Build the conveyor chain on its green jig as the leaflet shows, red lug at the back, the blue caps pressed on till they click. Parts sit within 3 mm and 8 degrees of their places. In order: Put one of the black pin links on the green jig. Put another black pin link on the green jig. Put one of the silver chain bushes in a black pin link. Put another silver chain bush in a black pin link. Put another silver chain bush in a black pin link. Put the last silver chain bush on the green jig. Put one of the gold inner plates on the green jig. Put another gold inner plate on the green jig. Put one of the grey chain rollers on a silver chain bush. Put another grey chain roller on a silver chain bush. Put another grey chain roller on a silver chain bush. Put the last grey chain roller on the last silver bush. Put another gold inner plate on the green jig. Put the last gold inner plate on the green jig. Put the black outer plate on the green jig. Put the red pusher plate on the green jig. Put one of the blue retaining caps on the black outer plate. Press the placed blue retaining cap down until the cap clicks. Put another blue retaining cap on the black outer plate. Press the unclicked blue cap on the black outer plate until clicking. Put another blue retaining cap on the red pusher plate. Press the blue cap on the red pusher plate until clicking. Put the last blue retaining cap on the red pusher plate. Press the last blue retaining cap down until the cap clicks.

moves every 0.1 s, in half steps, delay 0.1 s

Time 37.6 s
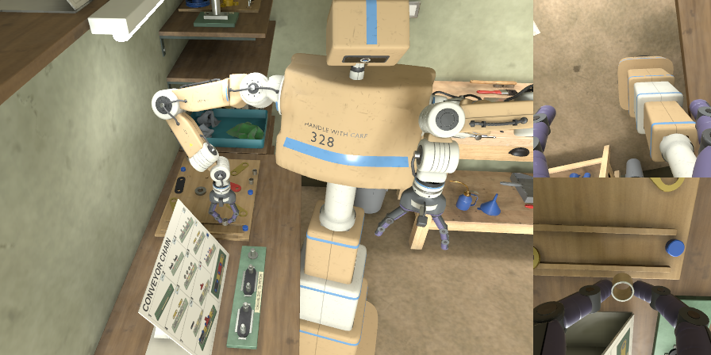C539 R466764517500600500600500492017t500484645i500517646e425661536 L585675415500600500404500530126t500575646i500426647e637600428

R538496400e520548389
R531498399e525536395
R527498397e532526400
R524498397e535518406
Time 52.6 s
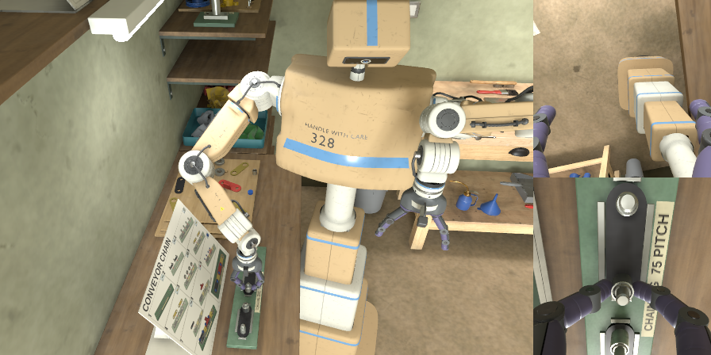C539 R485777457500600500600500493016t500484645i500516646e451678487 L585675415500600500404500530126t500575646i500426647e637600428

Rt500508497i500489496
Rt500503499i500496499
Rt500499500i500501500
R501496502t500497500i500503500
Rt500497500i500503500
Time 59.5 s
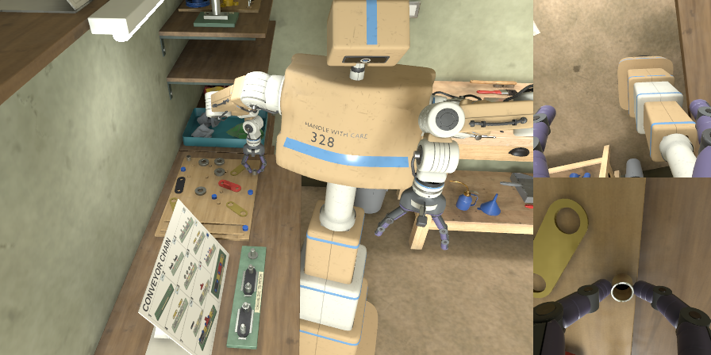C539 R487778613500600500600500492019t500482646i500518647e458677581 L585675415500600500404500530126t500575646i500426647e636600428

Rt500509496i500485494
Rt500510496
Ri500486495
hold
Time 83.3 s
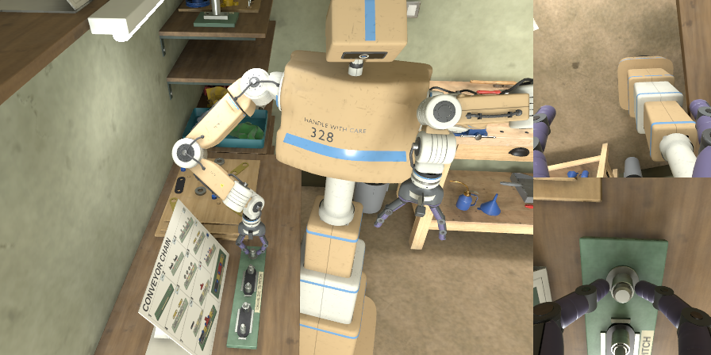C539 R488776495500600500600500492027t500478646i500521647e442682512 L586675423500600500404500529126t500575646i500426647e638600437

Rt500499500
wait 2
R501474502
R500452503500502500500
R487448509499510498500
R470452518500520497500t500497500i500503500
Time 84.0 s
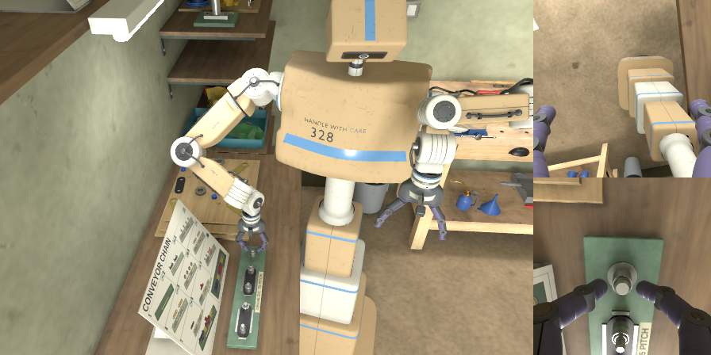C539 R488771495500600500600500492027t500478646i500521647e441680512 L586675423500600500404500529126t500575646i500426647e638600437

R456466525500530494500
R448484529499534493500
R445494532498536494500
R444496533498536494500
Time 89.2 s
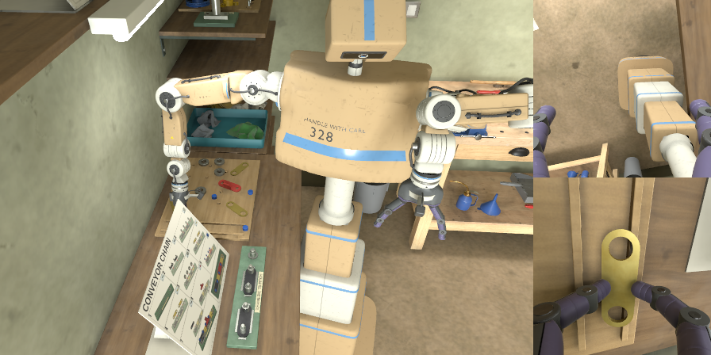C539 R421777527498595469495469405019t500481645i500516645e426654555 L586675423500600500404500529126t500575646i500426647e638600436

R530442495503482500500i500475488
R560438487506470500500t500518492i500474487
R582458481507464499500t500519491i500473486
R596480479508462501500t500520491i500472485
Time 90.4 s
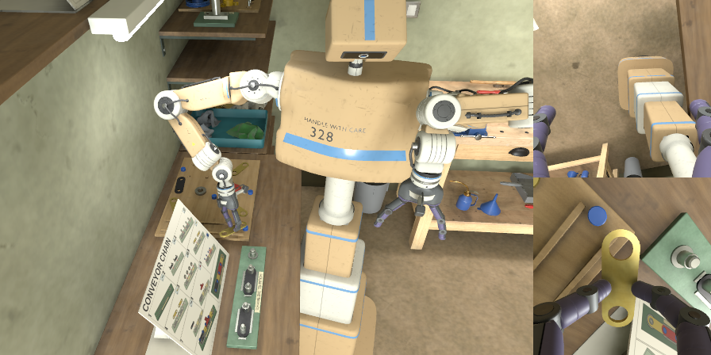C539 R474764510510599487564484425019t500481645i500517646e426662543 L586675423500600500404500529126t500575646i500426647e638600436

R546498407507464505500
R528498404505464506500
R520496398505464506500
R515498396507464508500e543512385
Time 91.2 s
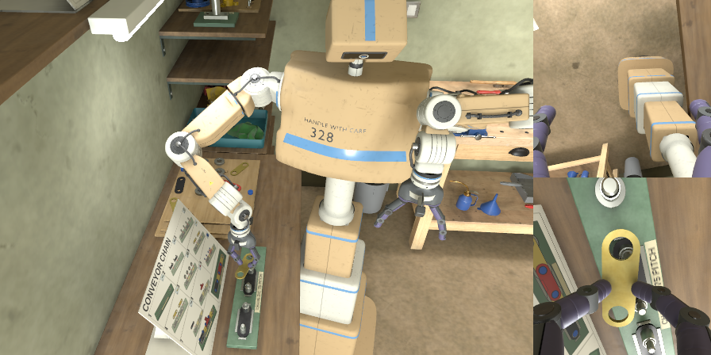C539 R483765467505600499595495469019t500481645i500517646e443672499 L586675423500600500404500529126t500575646i500426647e638600437

R511498424501474507500
R510500438500478506500
R508500451498482504500
R505502461500484503500
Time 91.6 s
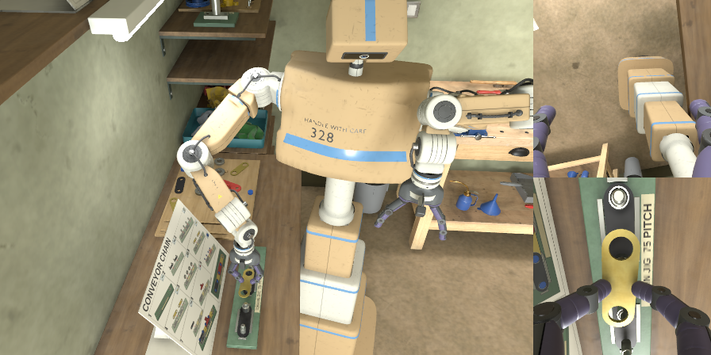C539 R485765452502600500599498487019t500481645i500517646e453671487 L586675423500600500404500529126t500575646i500426647e638600437

R503504473500490503500
R504504486500494503500
R502502496498496501500
hold
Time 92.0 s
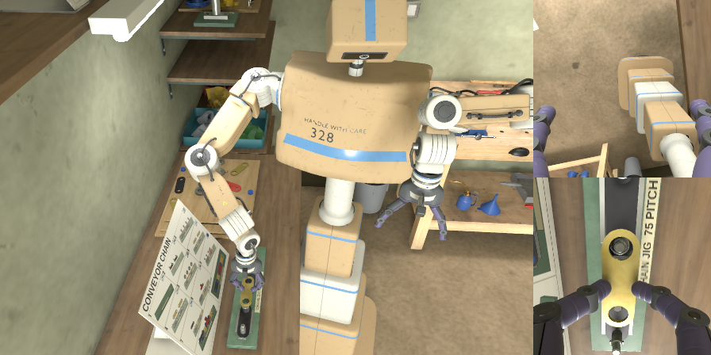C539 R486767447500600501600500493019t500481645i500517646e457671484 L586675423500600500404500529126t500575646i500426647e638600437

hold
R500496503
hold
hold
R500508503
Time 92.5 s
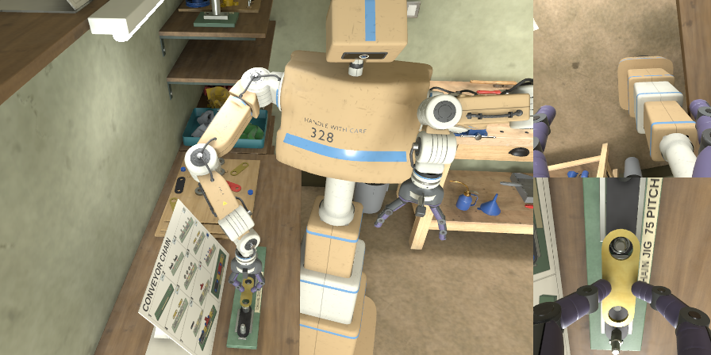C539 R486767448500600500600500493019t500481645i500517646e457671484 L586675423500600500404500529126t500575646i500426647e638600437

R498518501
R501520502
R501516502
R501510502
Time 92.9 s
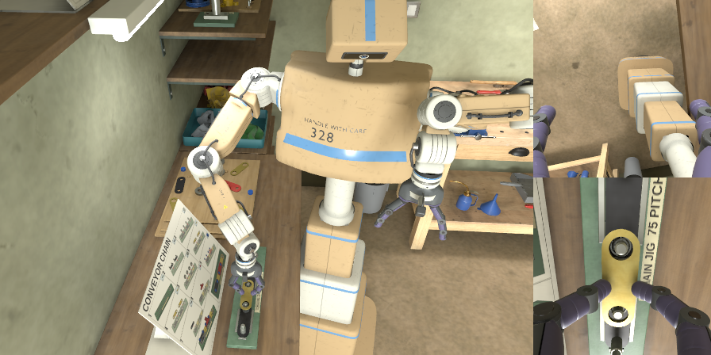C539 R485771447500600500600500493019t500481645i500517646e459673484 L586675423500600500404500529126t500575646i500426647e638600437

R503506503
R501506504
R500510503
hold
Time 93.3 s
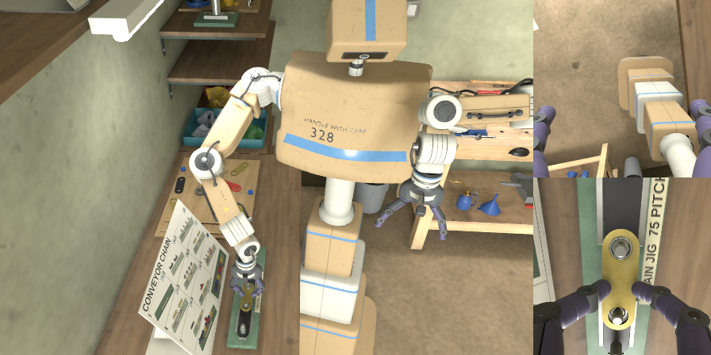C539 R485774447500600500600500493019t500481645i500517646e460674484 L586675423500600500404500529126t500575646i500426647e638600437

hold
hold
hold
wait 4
R499506498514500501500
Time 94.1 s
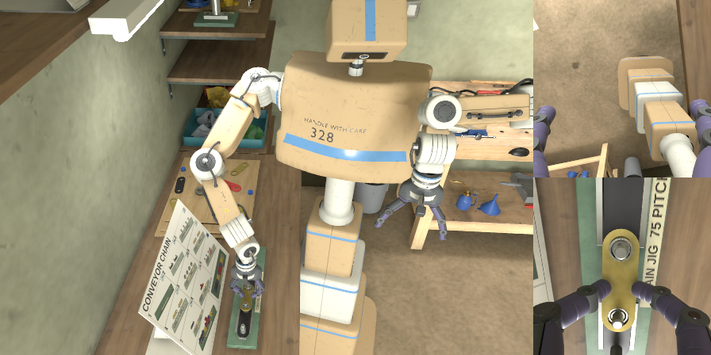C539 R485774447500600500600500493019t500481645i500517646e460674484 L586675423500600500404500529126t500575646i500426647e638600437

R499514496526500499500
R500510497520500498500
R503504500
hold
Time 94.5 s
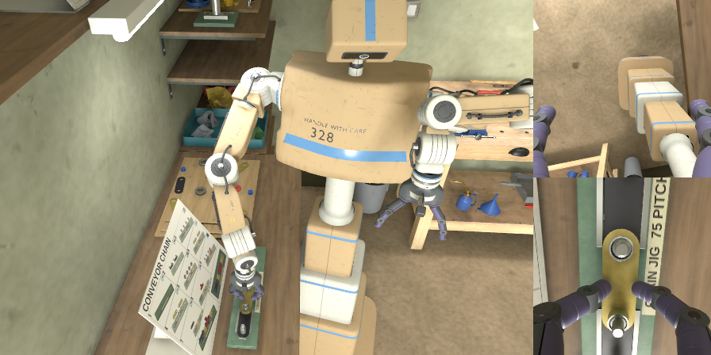C539 R485777447501599513600500493019t500482645i500517646e472675479 L586675422500600500404500529126t500575646i500426647e638600437

R500498503
hold
hold
Rt500520491
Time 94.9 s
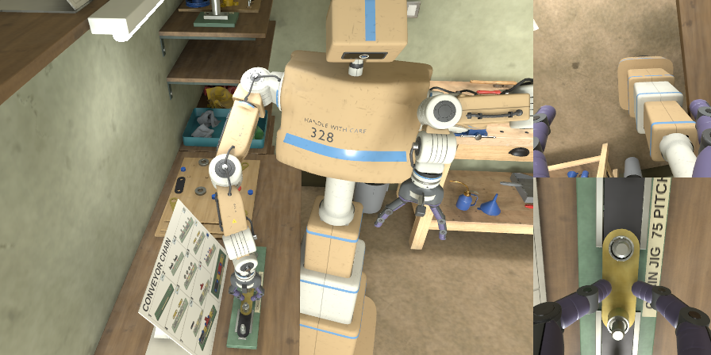C539 R485777447501599514600500493019t500482645i500517646e473675478 L586675423500600500404500529126t500575646i500426647e638600437

Rt500514494i500478490
Rt500502499i500495498
Rt500494501i500507501
Rt500492501i500509501
Ri500510501
Ri500505500
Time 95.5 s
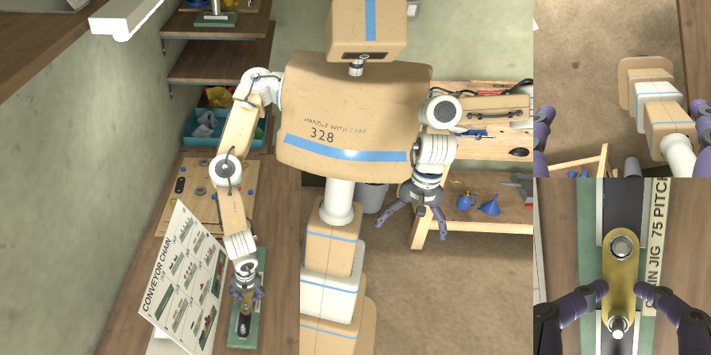C539 R485777446501599514600500493031t500476646i500523646e473675478 L586675423500600500404500529126t500575646i500426647e638600437

Rt500499500i500501500
Rt500501500
Rt500501500
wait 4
R501496507
hold
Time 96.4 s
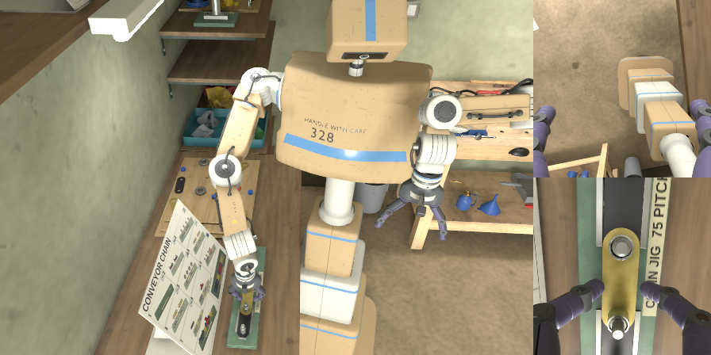C539 R485777447501599514600500493034t500475646i500525646e472675478 L586675423500600500404500529126t500575646i500426647e638600437

hold
hold
R501474504
R499450508t500501500i500499500
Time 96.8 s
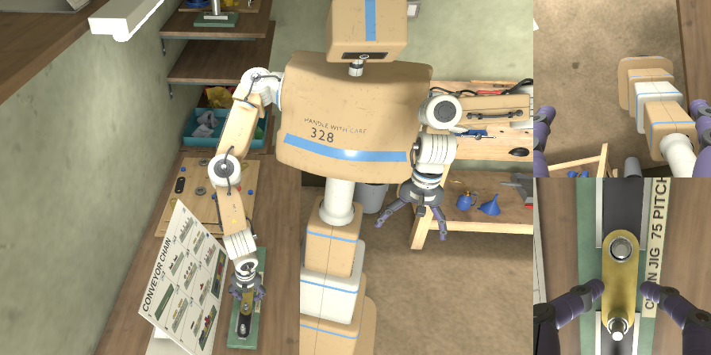C539 R485777447501599514600500493034t500475646i500525646e471674479 L586675423500600500404500529126t500575646i500426647e638600437

R496440532500504500500
R493444559502506499500e428472524
R492464584503508500500e429470531
R492484606504510499500t500499500e434482540
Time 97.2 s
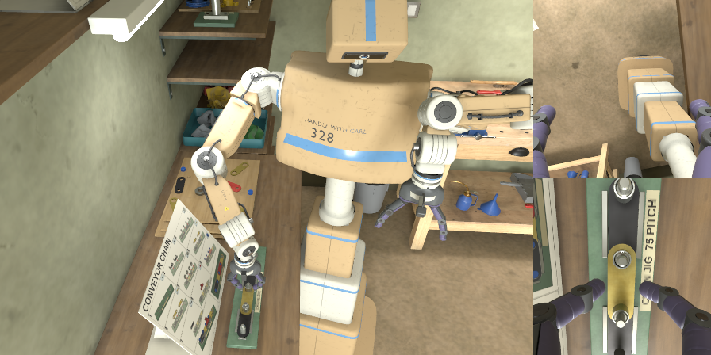C539 R485766453501599513600500491033t500475646i500524646e459670482 L586675423500600500404500529126t500575646i500426647e638600437

R493494610504510499500e443496547
R491498611504510499500
R491500609504510499500
R491498609504510499500
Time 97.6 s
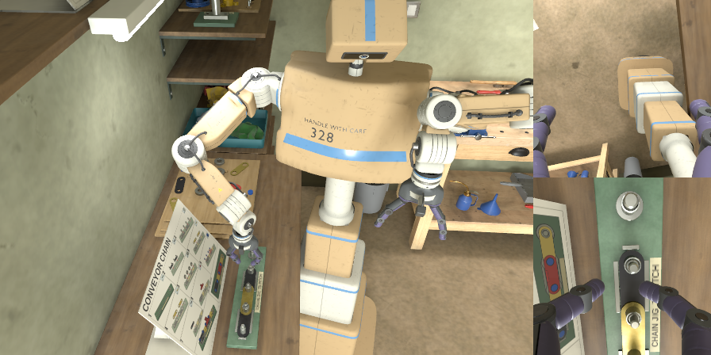C539 R483764478502599514598500483033t500475646i500524646e443669496 L586675423500600500404500529126t500575646i500426647e638600437

R490498610504510499500
R491498609504510499500
R493498610504510499500
R493498607503510497500
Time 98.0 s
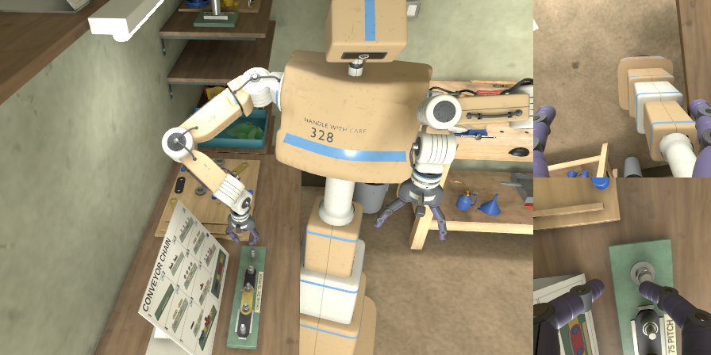C539 R480764502504599516597500475033t500475646i500524646e434670511 L586675423500600500404500529126t500575646i500426647e638600437

R492498606503510497500
R492498606503510500500
R492498606503510500500
R493498607502510499500
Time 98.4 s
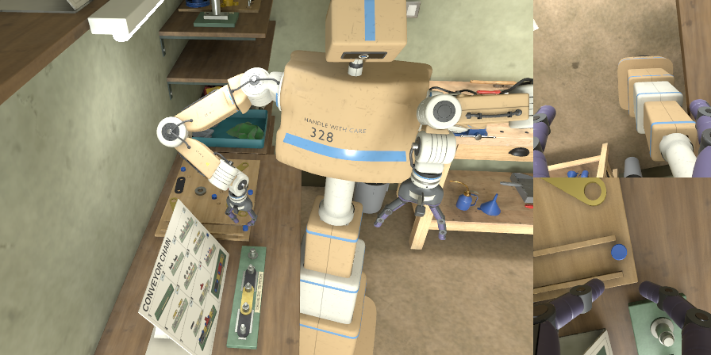C539 R478764522506598518595500469033t500475646i500524646e430669524 L586675423500600500404500529126t500575646i500426647e638600437

R494498606502510499500
R493498607502510499500
R494496609502510499500
R493496607502510499500
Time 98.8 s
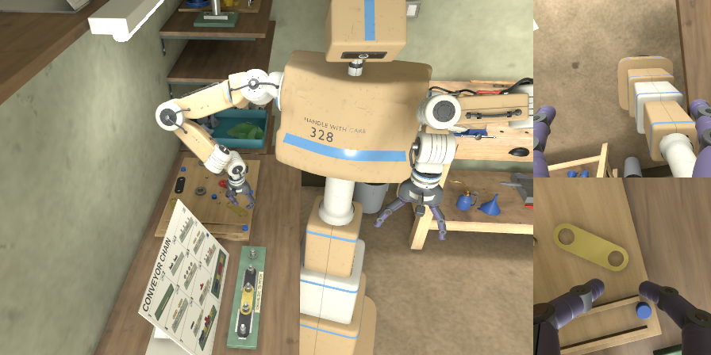C539 R476765548508598519592501461033t500474646i500524646e426661548 L586675423500600500404500529126t500575646i500426647e638600437

R492498606500510497500
R492498603500510497500
R490496604500510497500
R492496606499510498500
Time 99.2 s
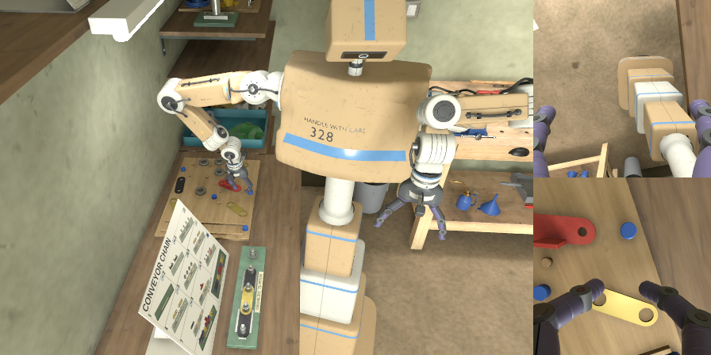C539 R475765569510597521589501455033t500474646i500524646e426655557 L586675423500600500404500529126t500575646i500426647e638600436

R492496606500510500500
R493498604500510500500
R493498604500510500500
R493498604502510499500e517522528
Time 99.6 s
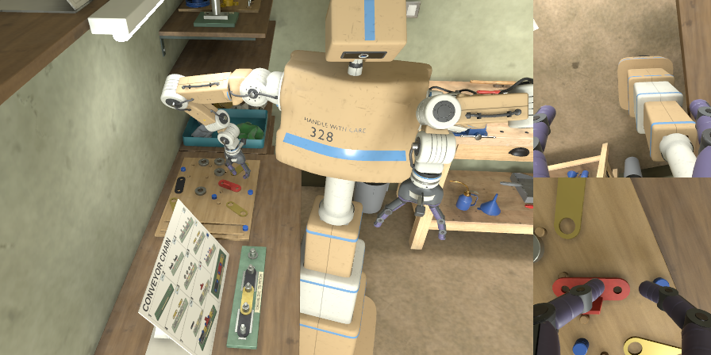C539 R472764595513597521585500447033t500474646i500524646e429657563 L586675423500600500404500529126t500575646i500426647e638600436

R495500603502510499500
R495504603503508500500
R496512578501506502500
R498516555500506500500e524524527
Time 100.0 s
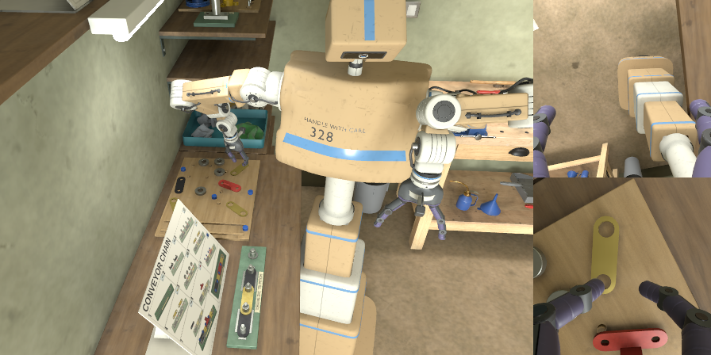C539 R470765614515597521582500442033t500474646i500524646e432662568 L586675423500600500404500529126t500575646i500426647e638600436

R500510527
R502502509
R503500500501500502500
hold
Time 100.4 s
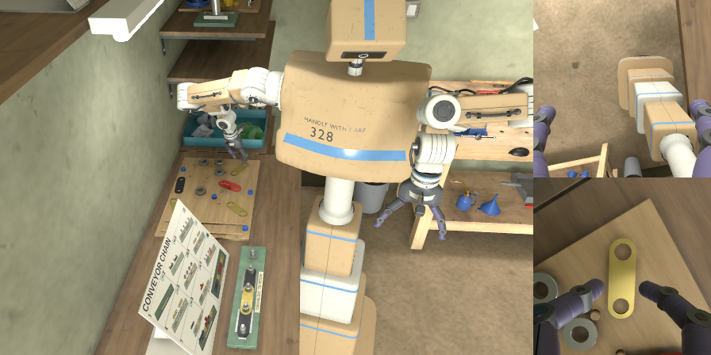C539 R470768622516597520580500440033t500474646i500524646e436665572 L586675423500600500404500529126t500575646i500426647e637600436

R503500500
R503512500
R502526499
R502536499
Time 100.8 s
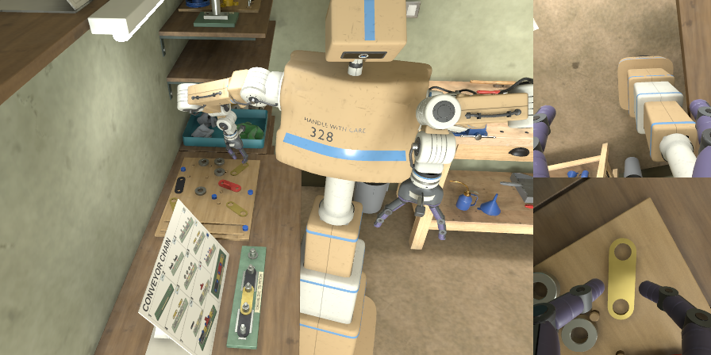C539 R470769622516597521580500440033t500474646i500524646e436666572 L586675423500600500404500529126t500575646i500426647e637600436

R501538502
R501532502
R503520500
R503510500
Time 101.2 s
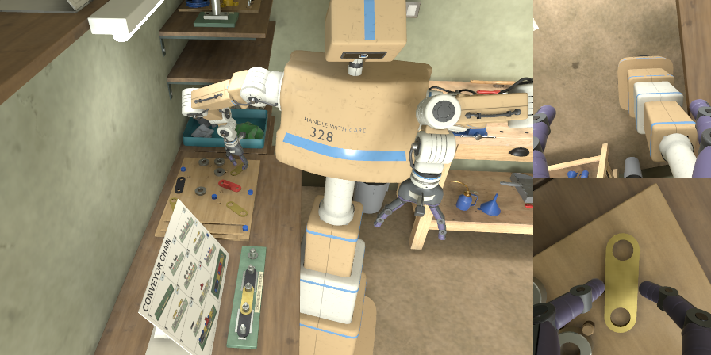C539 R470778621516597520580500440033t500474646i500524646e440672572 L586675423500600500404500529126t500575646i500426647e637600436

hold
hold
Rt500506500i500495500
Rt500503500i500497500
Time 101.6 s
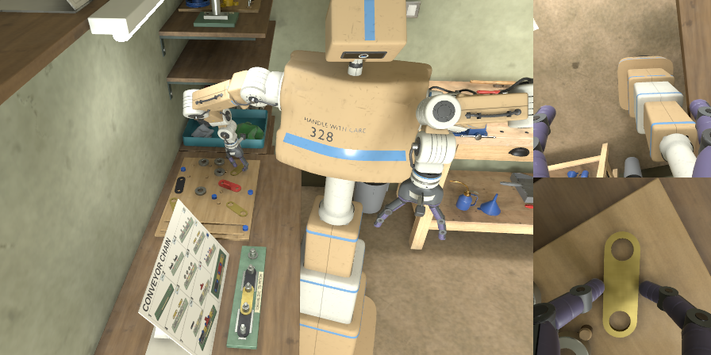C539 R470779621516597521580500440031t500476646i500523646e440672572 L586675423500600500404500529126t500575646i500426647e637600436

Rt500509497i500486496
Rt500505500i500495500
hold
Rt500501500i500496499
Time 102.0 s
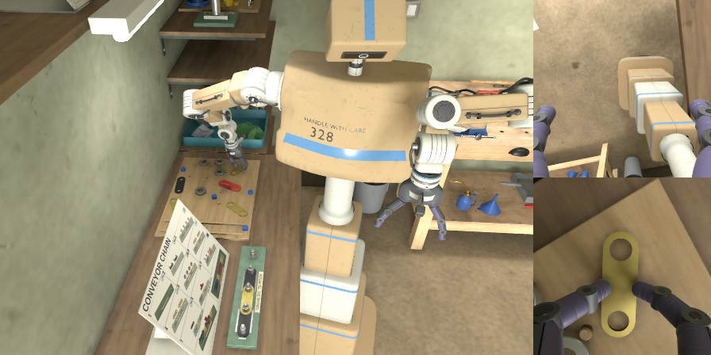C539 R470779621515597521580500440019t500482646i500517646e440672572 L586675423500600500404500529126t500575646i500426647e637600436

Rt500510496i500483493
Rt500518491i500472485
hold
Rt500520490i500470484
Rt500521490i500469483
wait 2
R501478502
R503456497500498500500
R507438475500494500500
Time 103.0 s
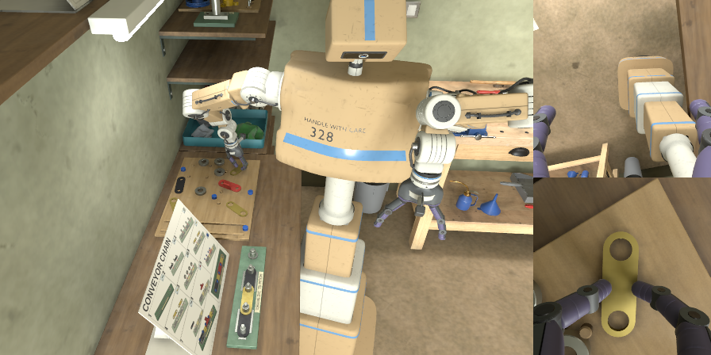C539 R470776621515597521580500440019t500481645i500517646e438669572 L586675423500600500404500529126t500575646i500426647e637600436

R511434445500490500500
R514452419500488500500
R515476402500488500500
R517492395499488498500
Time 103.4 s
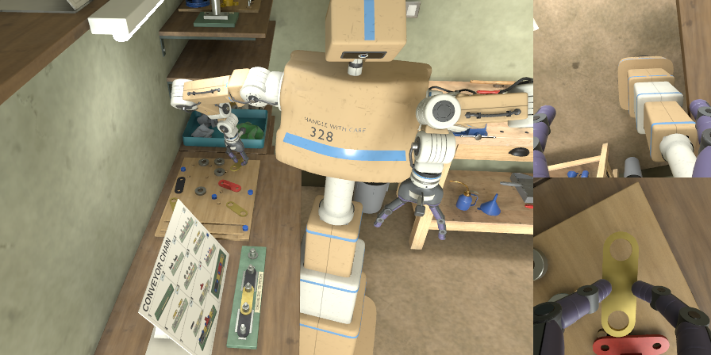C539 R471765610514597522584501446019t500481645i500517646e431660567 L586675423500600500404500529126t500575646i500426647e637600436

R517498392499488498500
R517500395500488500500
R517498395500488500500
R518498396499488498500
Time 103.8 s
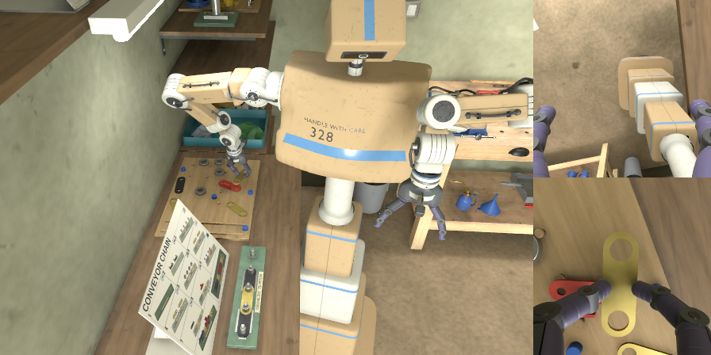C539 R475765584511597524589501455019t500482645i500517646e427655561 L586675423500600500404500529126t500575646i500426647e637600437

R518500394499488498500
R517500392500488500500
R515498396503488500500e501552441
R515498396503488500500e507562422
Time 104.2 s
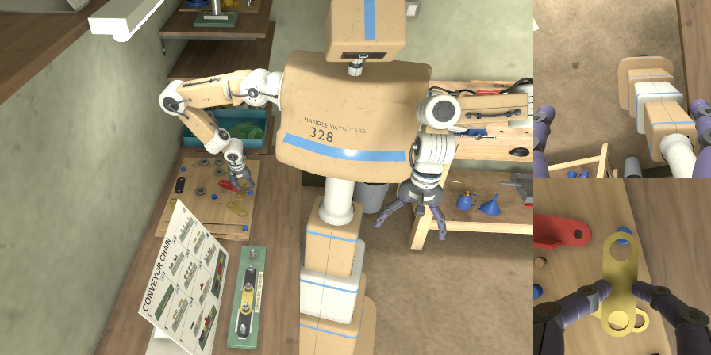C539 R478765563510597523592500462019t500482645i500517646e427659556 L586675423500600500404500529126t500575646i500426647e637600437

R514498397501488502500e513562412
R517498398501488502500
R517498398503488500500
R518498396503486500500e530536391
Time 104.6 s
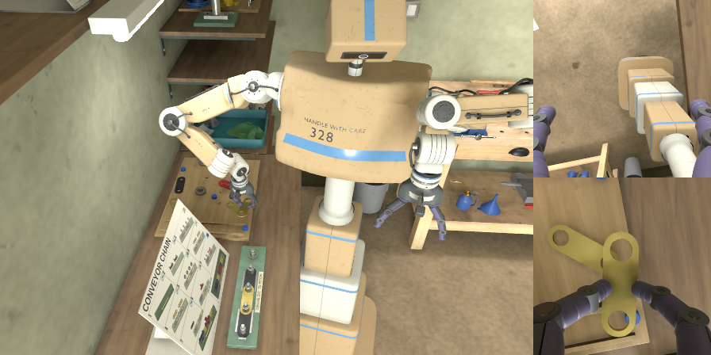C539 R481764536508597524596499472019t500482645i500517646e431674533 L586675423500600500404500529126t500575646i500426647e638600437

R518500399504486502500e530516383
R517500395501488502500e532492376
R517498395501488502500e536478381
R515496402501488502500e538478400
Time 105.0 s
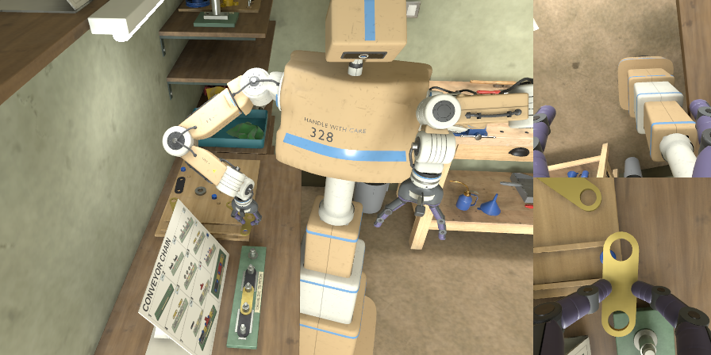C539 R484765516505597525598500480019t500482645i500517646e436674514 L586675423500600500404500529126t500575646i500426647e638600437

R515496407500488500500e540474412
R512498420500490500500e537478430
R512500431498492501500e535488448
R509502447498494501500
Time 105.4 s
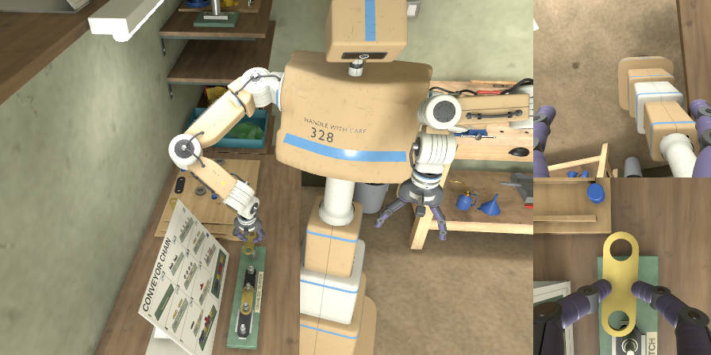C539 R486765496503596526599500488019t500482645i500517646e444669496 L586675423500600500404500529126t500575646i500426647e638600437

R507502457499494498500
R505504472
R504506483498498501500
hold
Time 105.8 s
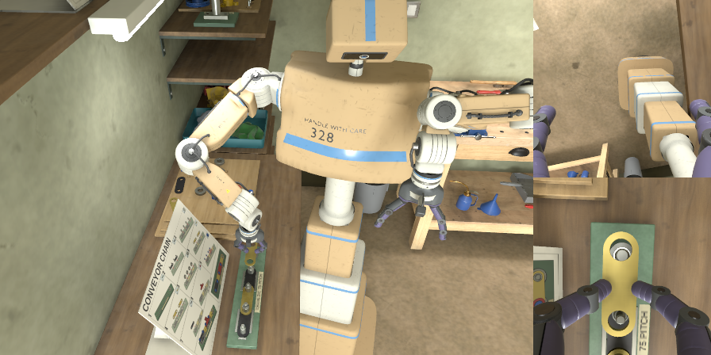C539 R488766485502596526600500492019t500482645i500517646e450669489 L586675423500600500404500529126t500575646i500426647e638600437

hold
hold
R501508502
R501520502
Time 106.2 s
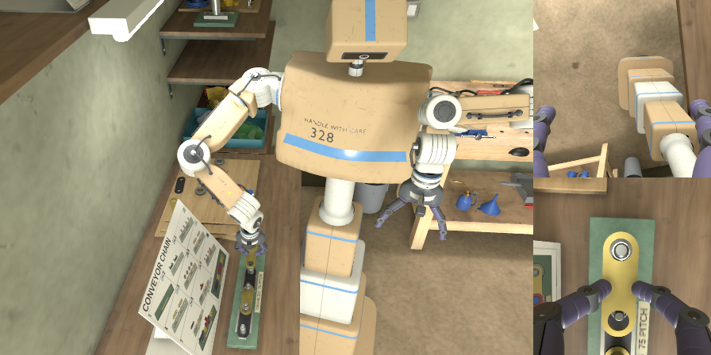C539 R488767485501597526600501493019t500482645i500517646e450670489 L586675423500600500404500529126t500575646i500426647e638600437

R501520502
R501514502
R501510502
R501508502
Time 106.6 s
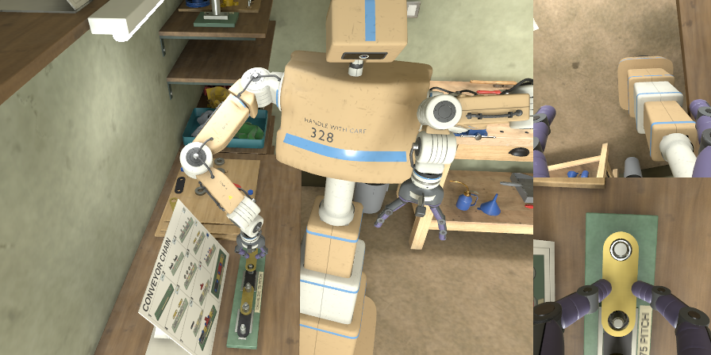C539 R488772485501597526600501493019t500482645i500517646e452672489 L586675423500600500404500529126t500575646i500426647e638600437

R501506502
R500506503
R500504503
R501500502
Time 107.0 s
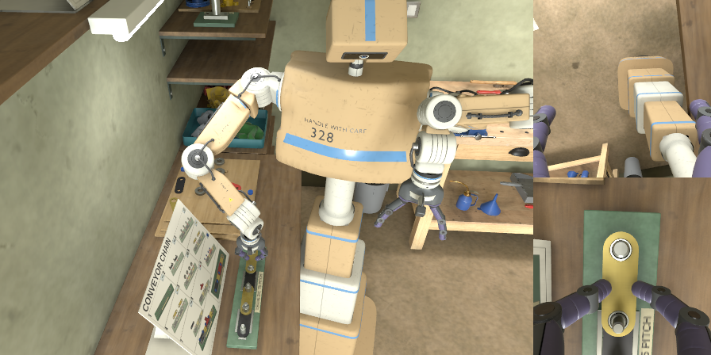C539 R488774485501597526600501493019t500482645i500517646e452673489 L586675423500600500404500529126t500575646i500426647e638600437

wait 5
R501498502
hold
hold
hold
R501504502
R500512503499500498500
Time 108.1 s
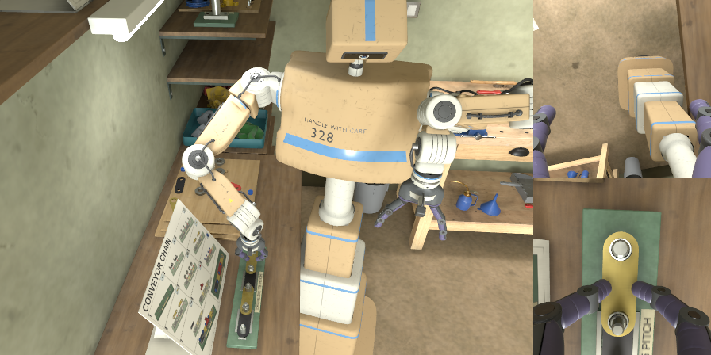C539 R488774484501597526600501493019t500482645i500517646e453674489 L586675423500600500404500529126t500575646i500426647e638600437

R500512503
R500508500
hold
hold
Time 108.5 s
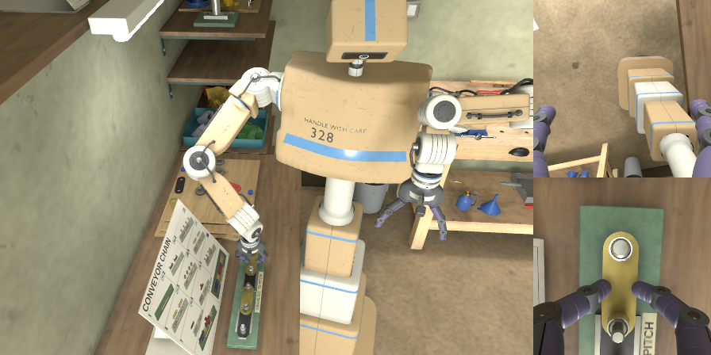C539 R488777484502597526600500493019t500482645i500517646e453675490 L586675423500600500404500529126t500575646i500426647e638600437

Rt500520491i500470484
Rt500514494i500478490
Rt500502498i500494497
Rt500494501i500507501
Rt500493501i500509501
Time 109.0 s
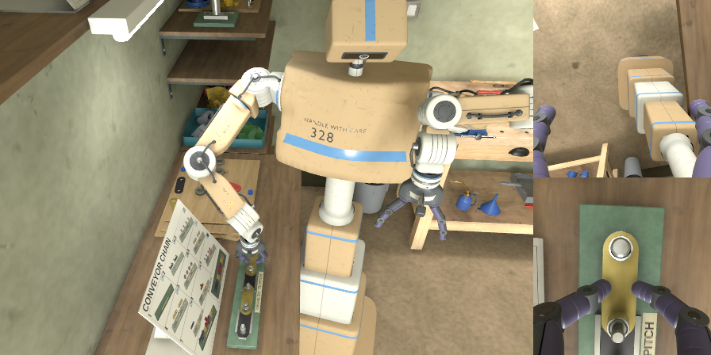C539 R488777484502597525600500493019t500481645i500516646e453675490 L586675423500600500404500529126t500575646i500426647e638600437

Rt500493501i500510501
Rt500495501i500505501
Rt500499500i500501500
hold
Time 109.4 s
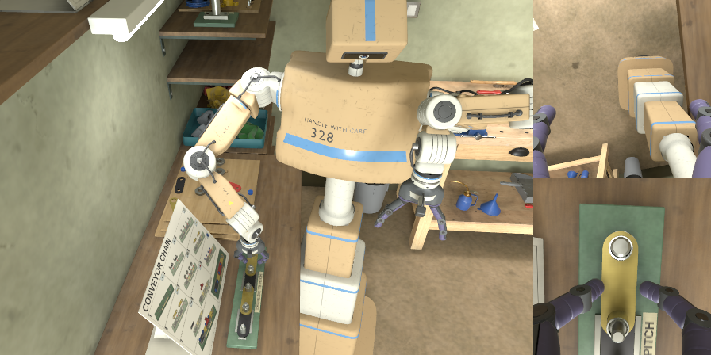C539 R488777484502597525600500493035t500474646i500525647e453675490 L586675423500600500404500529126t500575646i500426647e638600437

hold
R500476503
R498452507t500494500i500506500
R488442526497500500500t500490500i500511500
R474448549t500491500
